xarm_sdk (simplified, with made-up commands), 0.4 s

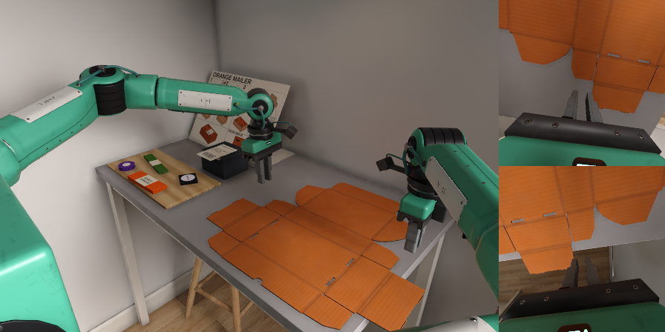R 731 -223 78, 1 0 -100, 100 3 1, 14. L 726 187 79, 2 -7 -100, -100 -3 -2, 16. Base. Camera 122 -395 525, 62 65 -44, 72 -69 -2
right.set_servo_cartesian([731.1, -222.8, 77.5, 179.6, -0.2, 91.5])
right.set_gripper_position(112)
left.set_servo_cartesian([726.4, 186.6, 78.6, -179.0, -4.3, -88.3])
left.set_gripper_position(123)
base.move(0.0, 0.0, 0.0)

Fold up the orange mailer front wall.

right.set_servo_cartesian([730.9, -222.7, 77.2, 179.6, -0.2, 91.5])
left.set_servo_cartesian([726.9, 199.2, 75.0, -179.9, 0.2, -88.8])
left.set_gripper_position(100)
